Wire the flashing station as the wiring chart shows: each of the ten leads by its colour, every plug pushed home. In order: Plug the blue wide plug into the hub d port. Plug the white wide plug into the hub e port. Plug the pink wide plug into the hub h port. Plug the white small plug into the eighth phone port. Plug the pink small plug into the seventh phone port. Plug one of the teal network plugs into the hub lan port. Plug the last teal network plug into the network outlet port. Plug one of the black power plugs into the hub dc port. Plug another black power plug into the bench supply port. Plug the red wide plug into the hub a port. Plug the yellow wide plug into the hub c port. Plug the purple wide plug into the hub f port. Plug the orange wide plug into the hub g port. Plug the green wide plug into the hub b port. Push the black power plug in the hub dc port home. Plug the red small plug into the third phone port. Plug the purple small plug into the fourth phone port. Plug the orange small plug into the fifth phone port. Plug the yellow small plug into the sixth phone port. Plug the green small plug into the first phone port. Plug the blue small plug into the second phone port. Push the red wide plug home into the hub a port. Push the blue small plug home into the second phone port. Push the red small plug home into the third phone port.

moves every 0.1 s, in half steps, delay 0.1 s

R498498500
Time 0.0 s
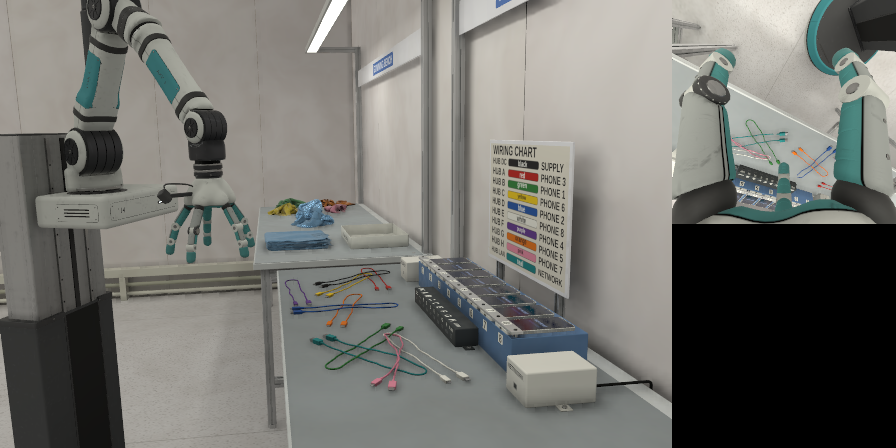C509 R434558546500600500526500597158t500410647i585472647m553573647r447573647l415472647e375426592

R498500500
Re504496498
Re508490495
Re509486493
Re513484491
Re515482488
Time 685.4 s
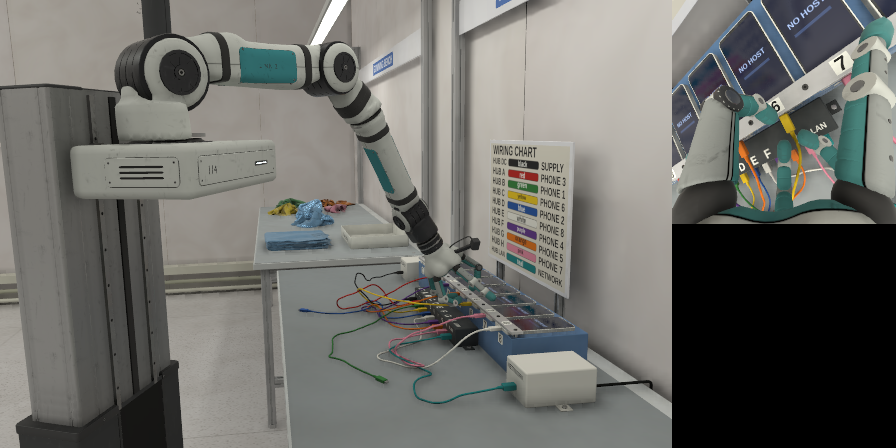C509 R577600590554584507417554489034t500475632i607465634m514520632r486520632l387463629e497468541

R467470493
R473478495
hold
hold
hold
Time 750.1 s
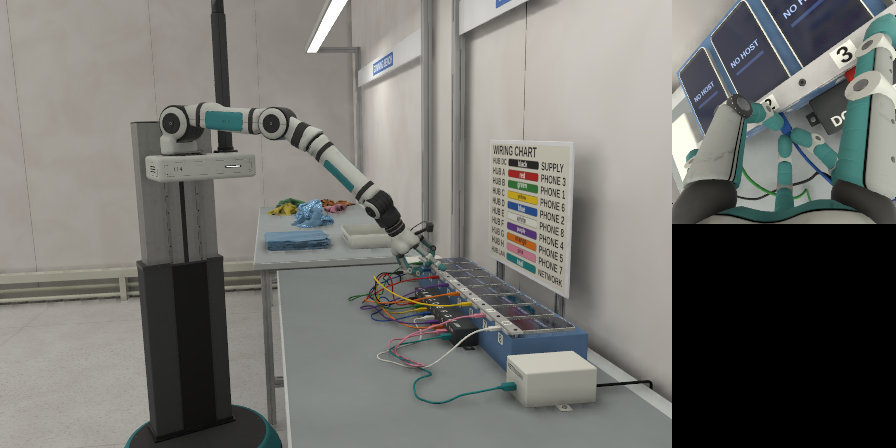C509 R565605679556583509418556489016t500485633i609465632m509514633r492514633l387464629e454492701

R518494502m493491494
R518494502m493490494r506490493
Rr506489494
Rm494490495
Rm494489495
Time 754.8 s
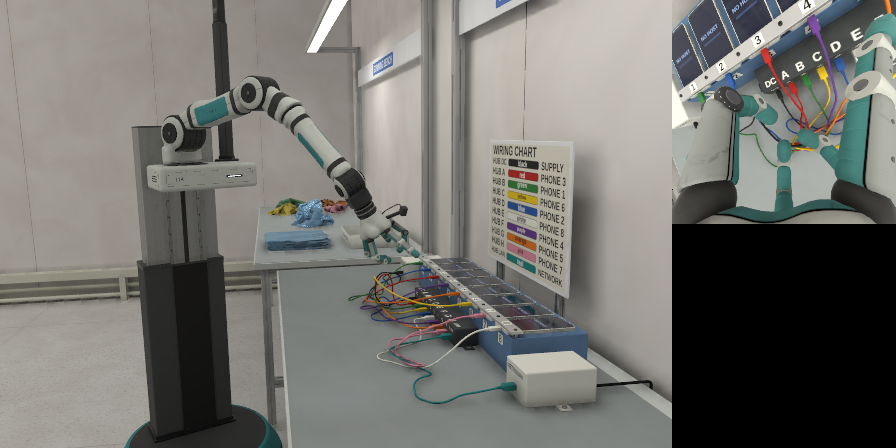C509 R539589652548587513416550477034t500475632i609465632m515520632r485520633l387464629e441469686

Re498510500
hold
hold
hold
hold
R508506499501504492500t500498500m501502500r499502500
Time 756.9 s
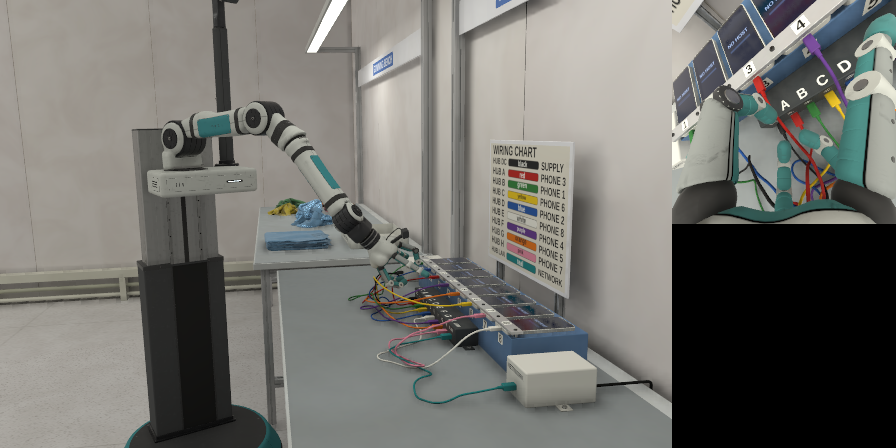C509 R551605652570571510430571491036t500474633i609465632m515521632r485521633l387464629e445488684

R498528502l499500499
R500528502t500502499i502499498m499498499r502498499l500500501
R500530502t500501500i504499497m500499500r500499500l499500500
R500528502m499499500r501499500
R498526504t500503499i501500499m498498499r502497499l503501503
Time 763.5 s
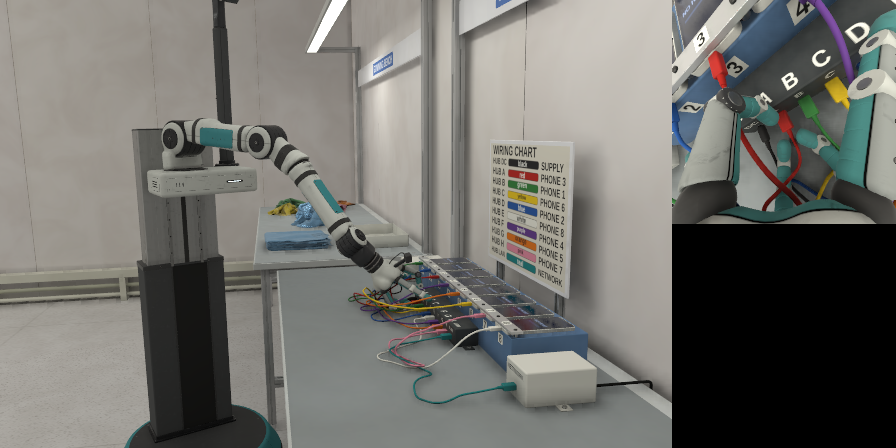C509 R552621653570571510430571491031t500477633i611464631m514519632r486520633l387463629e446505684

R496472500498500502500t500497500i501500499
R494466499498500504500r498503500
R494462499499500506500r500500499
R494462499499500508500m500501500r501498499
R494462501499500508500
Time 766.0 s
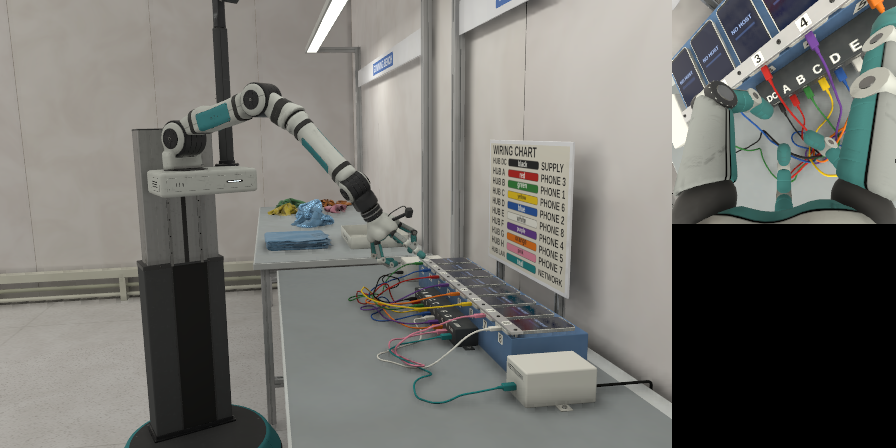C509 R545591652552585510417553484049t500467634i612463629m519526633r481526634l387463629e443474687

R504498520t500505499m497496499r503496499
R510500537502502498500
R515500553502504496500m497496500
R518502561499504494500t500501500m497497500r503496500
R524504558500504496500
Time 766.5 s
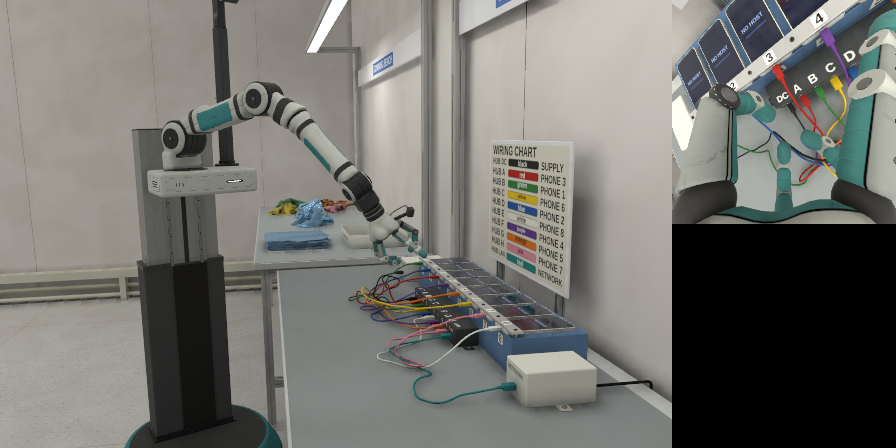C509 R548591661554584509418555486040t500472633i611464631m516522633r483523633l387463629e445472692

R525506552502504496500t500503500
R529506545t500504499i501500499m500499499r501499499l501500501
R528508541t500501500m500499500
R526508538500502498500t500501500i502499498
R521504530i503499497
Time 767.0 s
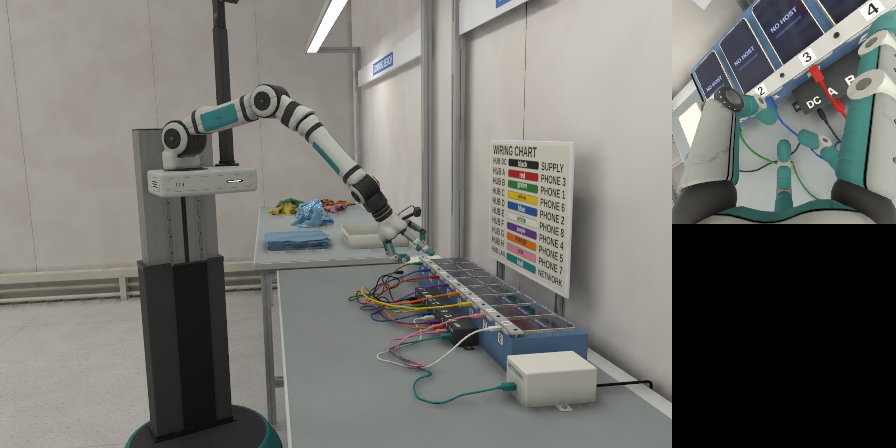C509 R556593673556582508418557488034t500475632i611464631m515520632r486520632l387463629e448475698

R510502519
hold
hold
hold
R506512503500500502500t500502500i501500499m499499500r501499500
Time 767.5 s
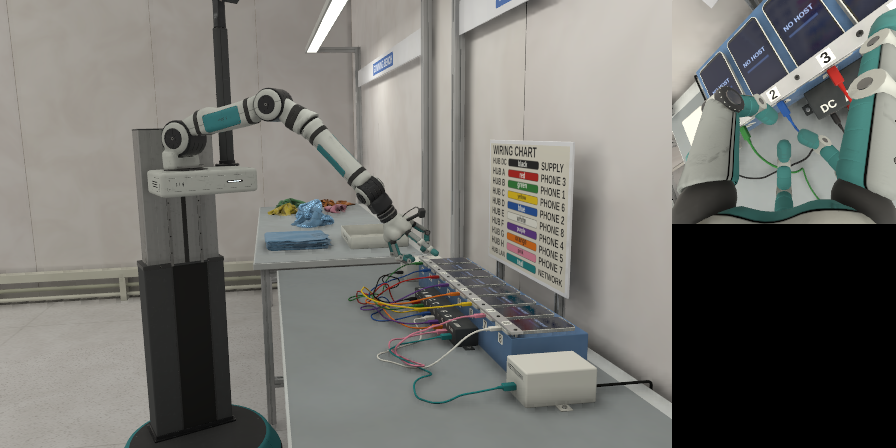C509 R559595678557582508419557489033t500475633i612464630m515520632r486520632l387463629e450477700

R517528508498500504500t500502499m499499499
R519534510t500504498i499500501m498497498r502497498l502501502
R515530507500500502500t500501500i502499498m500499500r500499500l500500499
R508526503t500502499i501499499m499498499r501498499l501500501
R502522502t500499501i502499498m500500501r499501501l498500498
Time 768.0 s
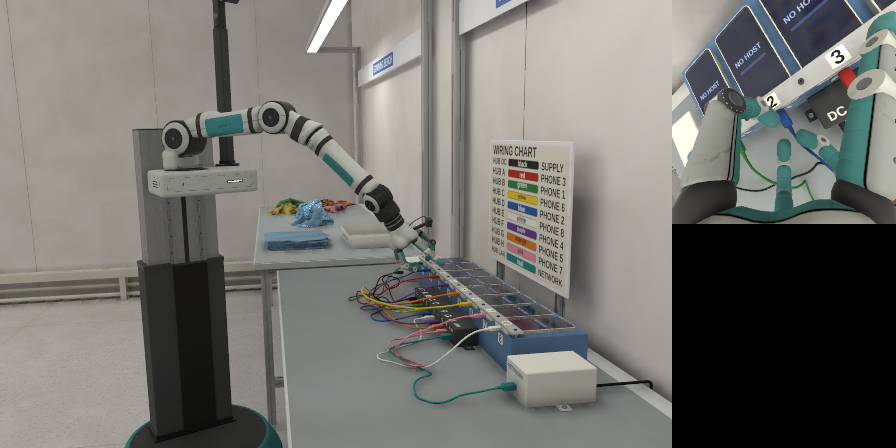C509 R564603679554584508417555489028t500478632i611464631m513518632r487518631l389464631e453487701

R498512502t500499501
Rm500501501
Ri501500499l498499498
hold
Rt500502500m499499500r501499500l498499498
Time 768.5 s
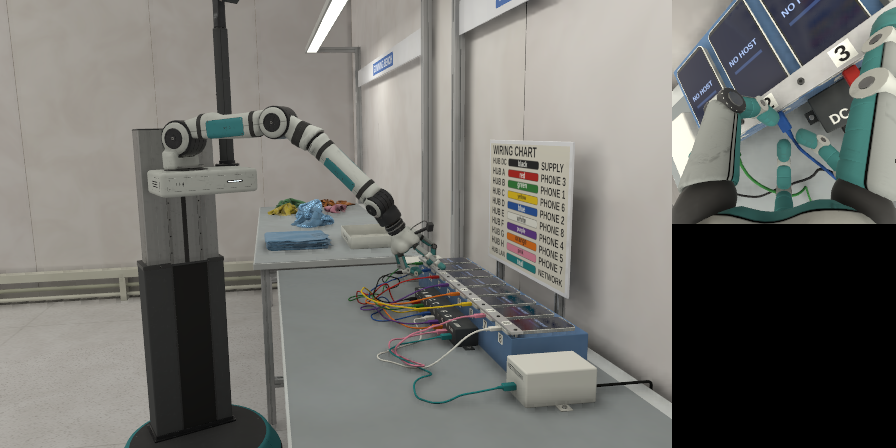C509 R564605679554584508417555489030t500477633i612464630m513518632r486519632l388464630e453490701

Rt500505500m497496500r503496500
Rr505494500
Rt500505500m497496500r503496500
Rt500505500m497496500r503496500
Rt500505500m497496500r503496500
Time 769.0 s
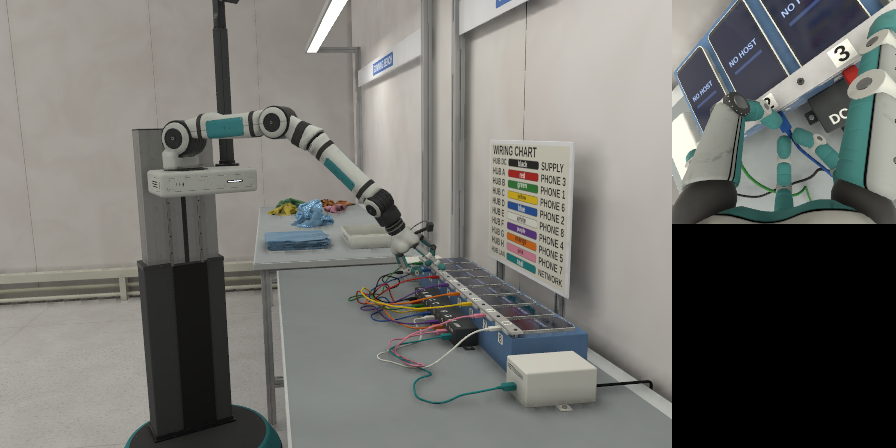C509 R564605679554584508417555489019t500483633i611464631m510515632r490514632l387463629e453490701

Rt500500499m500499499r500499499
Rt500500498i499500501m499499498r501499498l503501502
Ri497501503l505502504
R498500500t500503499i495502504m497498499r503498499l506502505
Ri495502504l506502505
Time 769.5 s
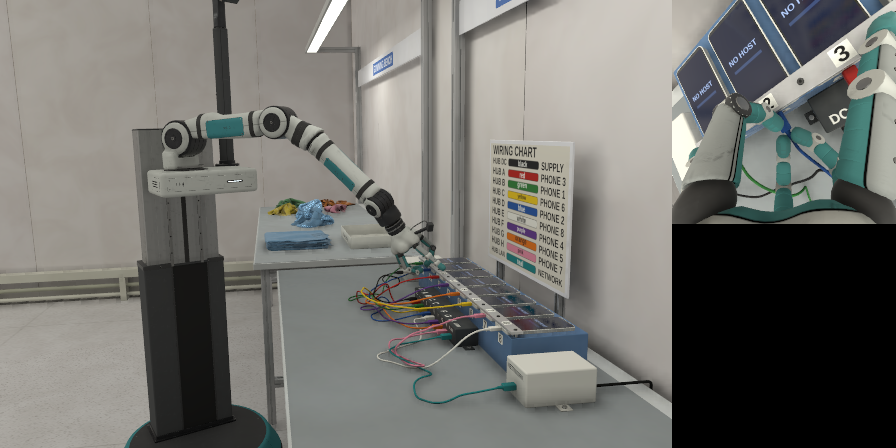C509 R564606679554584508417555489014t500486631i609465633m510513632r490512632l392465633e453491701

R496500500l506502505
Ri495502504m498498499l506502505
Ri494502504r502498499l506502504
hold
hold
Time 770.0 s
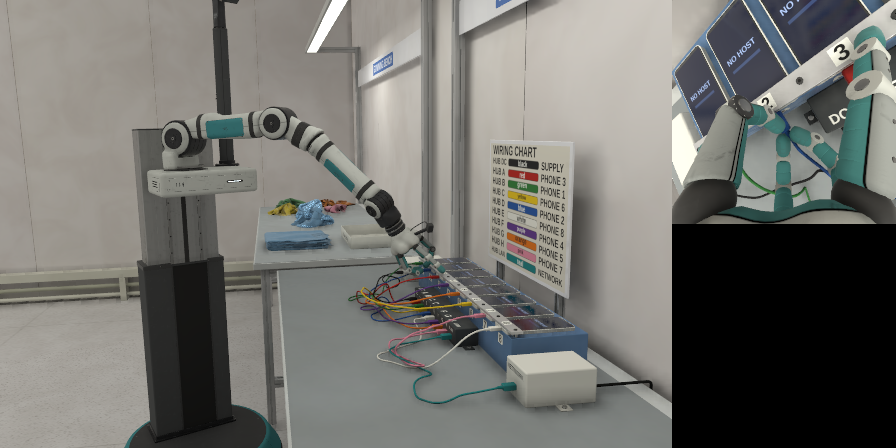C509 R564606679554584508417555489011t500488631i600468639m509511632r491511632l400468640e453491701

R498498502i497501502l502501501
hold
hold
hold
R496498500
R494498501
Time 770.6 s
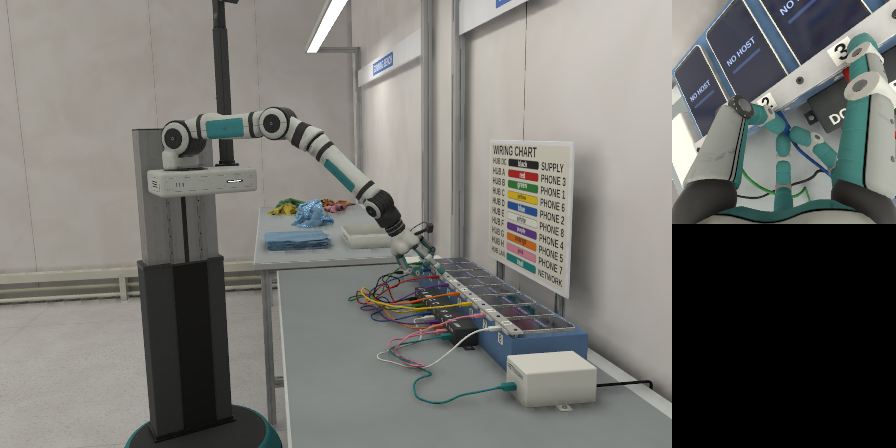C509 R564606679554584508417555489011t500488631i598468641m509511632r491511632l402469640e453491701

hold
R492498501m498499499
hold
R492498499
Rt500501500
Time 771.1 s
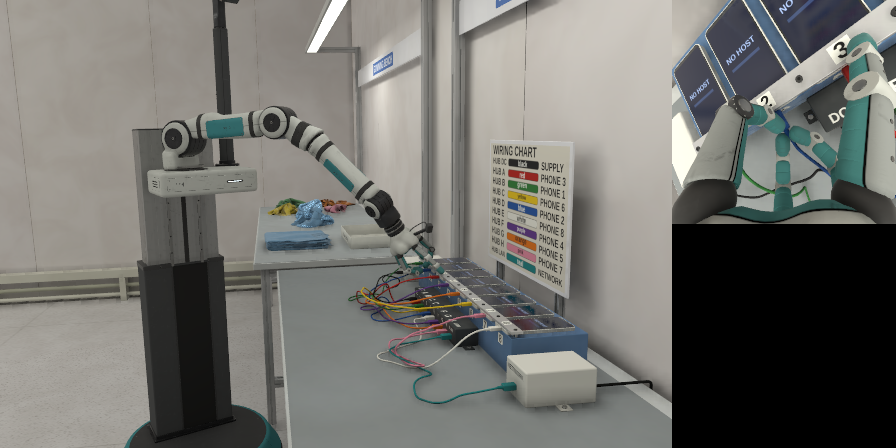C509 R564606679554584508417555489010t500488631i598468641m509510632r491510632l402468640e453491701

R494496501
hold
Rt500498502i513496490m498501501r502501501l488496491
Rt500496502i513496491m499502501r501502501
R500496502t500497502i512496490r501503501l489496492
R504496502i507498494m499502500l494498495
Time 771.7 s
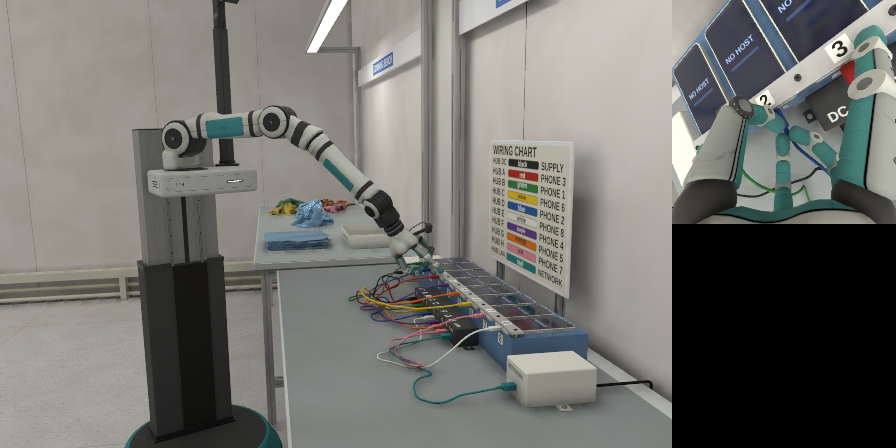C509 R563606679554584508417555489011t500487632i606466635m509510633r491510633l395466635e453490701

R504496504m499502500l496498496
R506494503r501501499
R508492503r501500499
R508492503m498499499
R510490503r502497498
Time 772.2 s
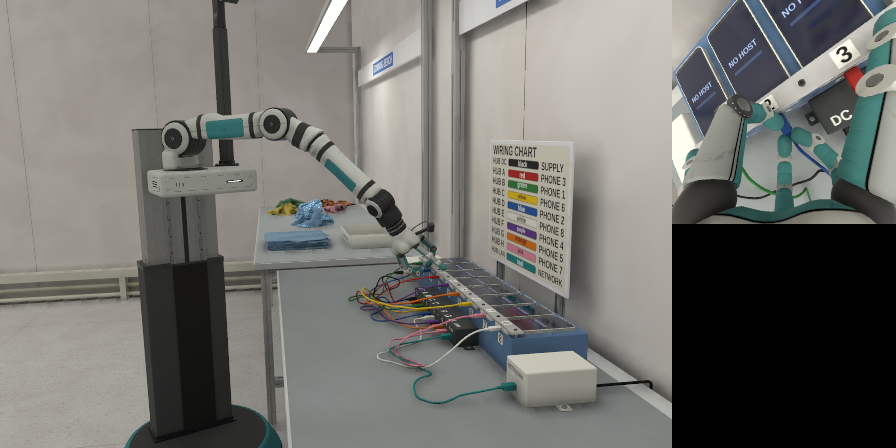C509 R565606679554584508417555489017t500486633i613463629m509515634r491515634l388463629e453492701

R515490505m498496498
R515492505m497494497r503494497
R512496503m497492496r503492496
R512498503m496490495r503490495
Rm496489495r503489495
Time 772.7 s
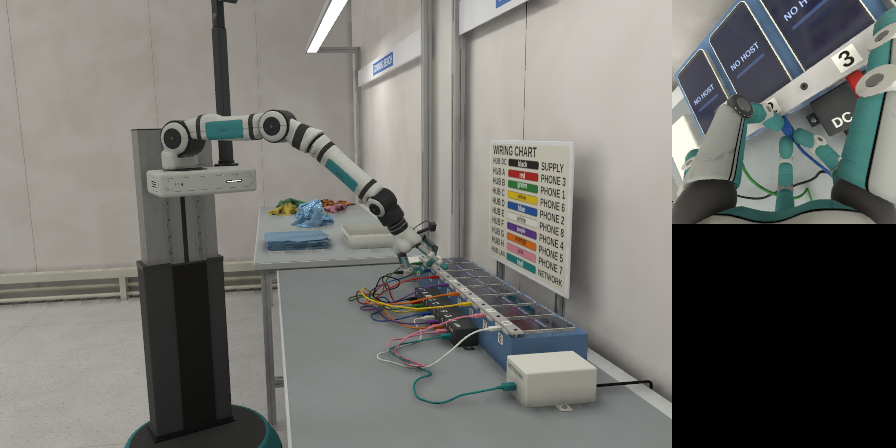C509 R566606679553584508416554489021t500486633i613463629m510518635r490518635l388463629e454494702

R512494503m496488495r504488495
Rm495487494r504488494
Rm495487494r505487494
Rm495487493
Rm494486492r505487493
Rm494486492r505487493
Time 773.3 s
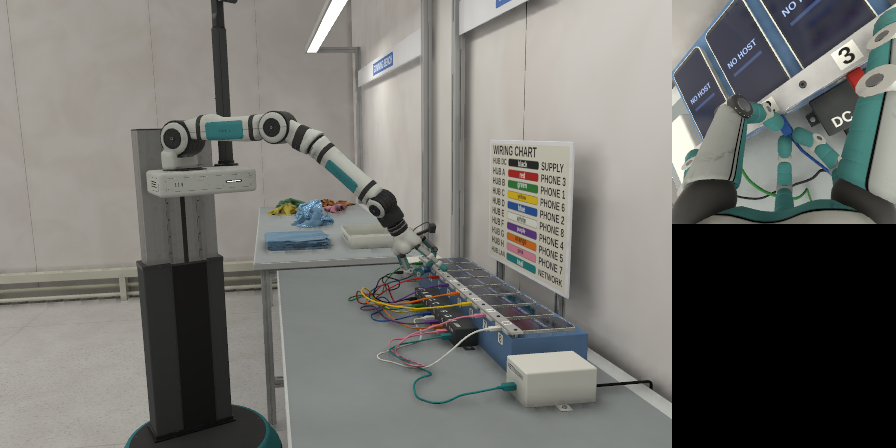C509 R565606680553585508416553489018t500486633i613463629m511515634r490515634l388463629e454494702

R517486504m493486491r505486492
Rm493486491
R518484504m493486491
R518482504m492485490r506486491
R519482506
Rm492485489r506485490
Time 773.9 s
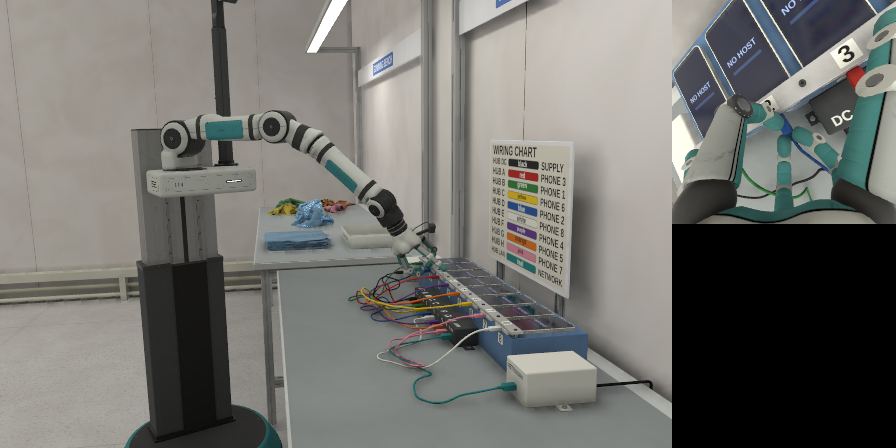C509 R565606680553585508416553489017t500486633i613463629m511514634r490514634l388463629e454494702

Rm491484489r507486490
Rm491484488
Rm490484488
Rr508487490
R520488504m489484488r509487490
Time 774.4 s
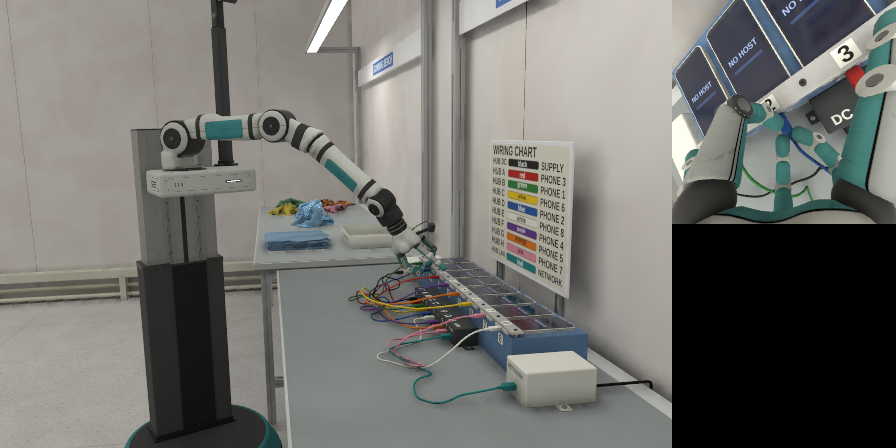C509 R565606680553585508416553489016t500486633i613463629m511513634r489512633l388463629e454493702

hold
R520490504
Rm488485487r510488490
Rm488485487
Rr511489490
R518488504t500498499m488486487r510490490
R506492503t500495500m490490488r508494491
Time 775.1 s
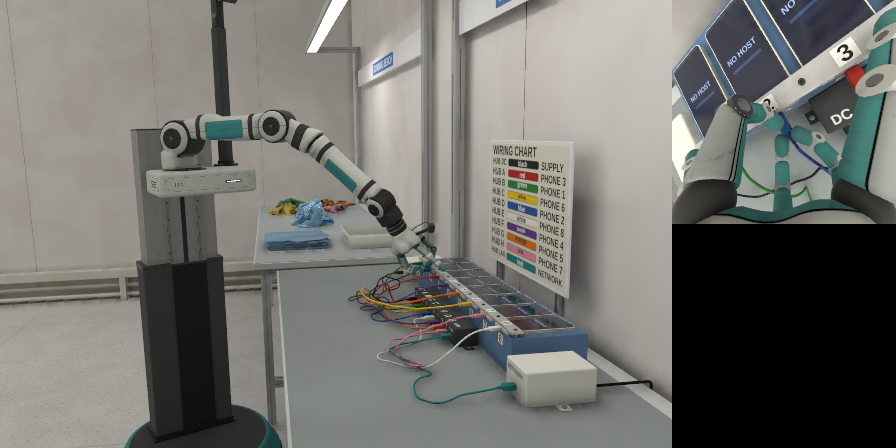C509 R565606679553585508416553489015t500486633i613463629m511512633r489511633l388463629e454494702

R496496500t500491500m493494489r506498492
R498494500t500491500m495498490r504502493
R500488502m497501493r502505496
R502484504m497503496r501507499
R502482504m498503498r500507501
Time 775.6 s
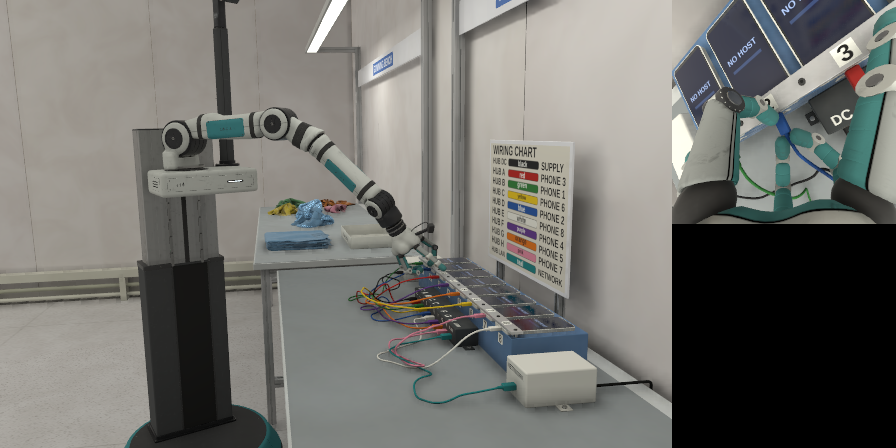C509 R565606680554584508417555489020t500476632i613463629m510511627r491511627l388463629e454491701

R498476502m498503499r499506502
R494468501m499502500r498505503
R484466498m500502501r497504503
R474470497m504504505r496502504
R468472497m505504505
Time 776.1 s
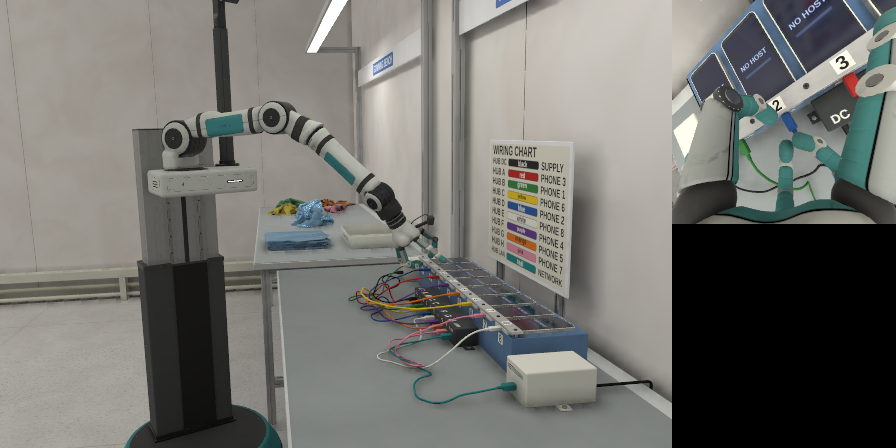C509 R564600680554584508417555489028t500475632i613463629m509516627r489520629l388463629e453486702

R468474497
R478484498
hold
Rm501500501
hold
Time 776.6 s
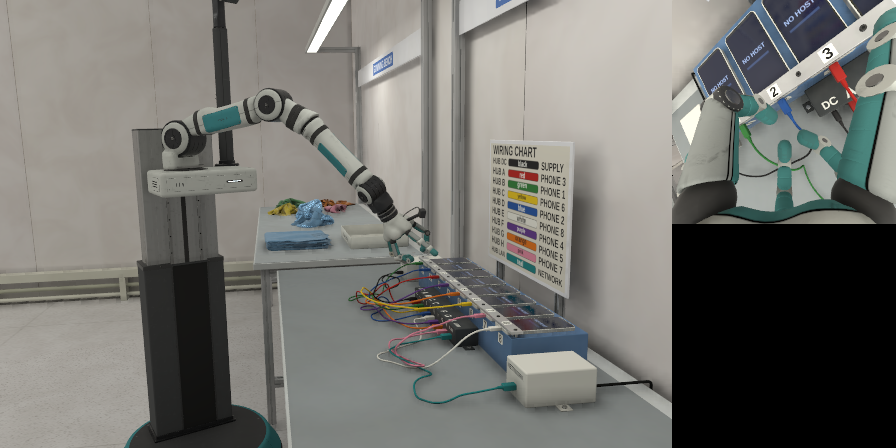C509 R559595679554584508417555489034t500475632i613463629m514520632r486521632l388463629e450477701

B501500500
B507497500
R496496500 B517492500
R496498496500500500500 B528488500
B534486500
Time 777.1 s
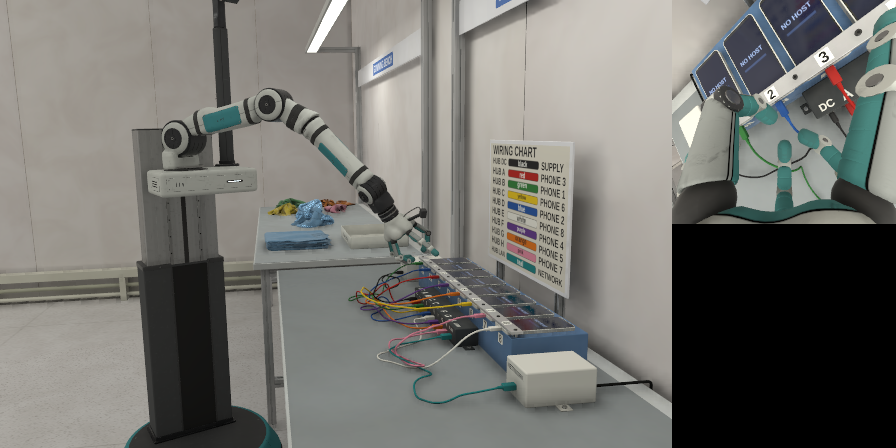C509 R559595676554584507417555488034t500475632i613463629m515520633r486521632l388463629e451477697

B535485500
B530487500
B520492500
B508497500
hold
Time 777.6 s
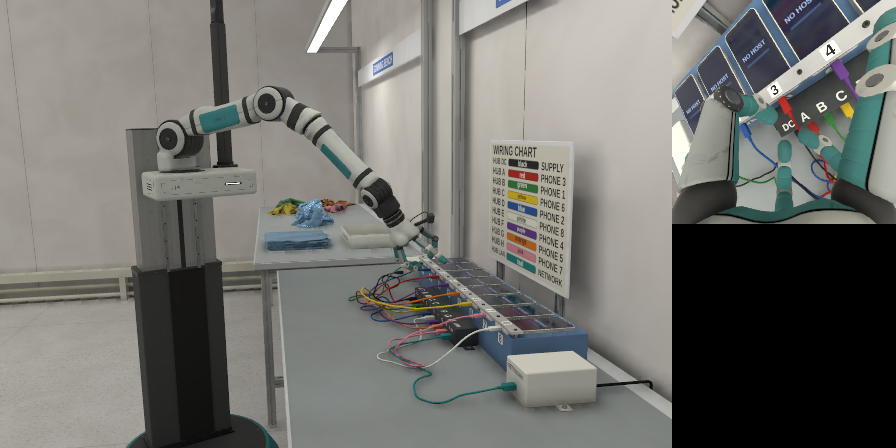C509 R562595656554584508417555489034t500475632i613463629m515520633r486521632l388463629e453477680

hold
hold
hold
hold
hold
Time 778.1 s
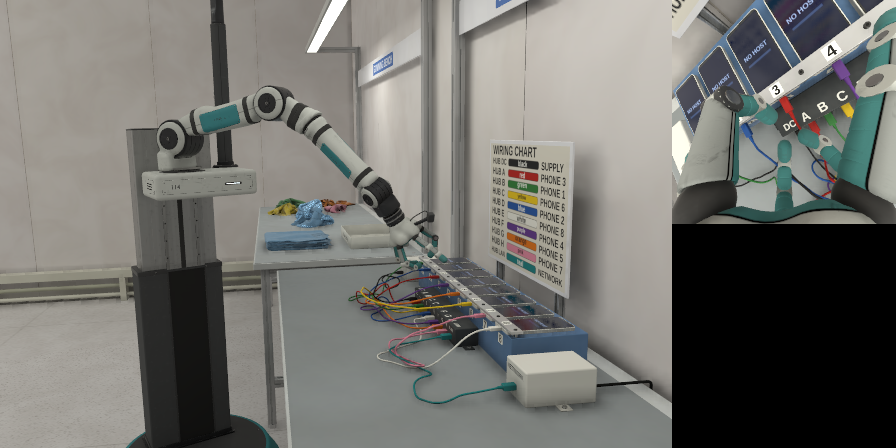C509 R562595657554584507417555489034t500475632i613463629m515520633r486521632l388463629e453477679

hold
R508512501t500502500m499499500r500498500
R518526500t500501499i499500501m499499499
R520532500t500503498i496501503m498497498r501497498l501501502
R518528500t500500501i499500500m499500500r500499500l499500500
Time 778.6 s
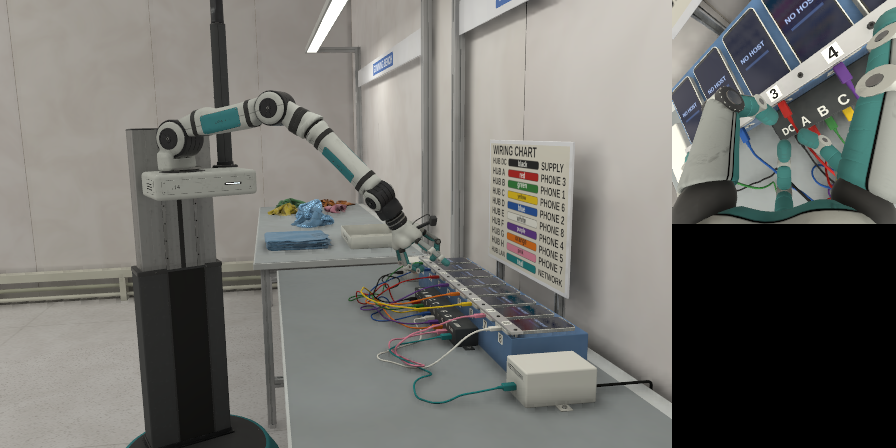C509 R564598657554584508417555489032t500476632i613463629m514520633r486520632l388463629e455482679

R510526501t500502499i499500501m499498499r501499499l502501502
R502522502t500504498i497501503m498497498r502497498l505502504
R498510502t500501500i502500499m500499500r500500501l500501500
Rt500501500i499500501m499499500r501499500l500500501
Rt500498502i503499497m501502502r499502502l497499497
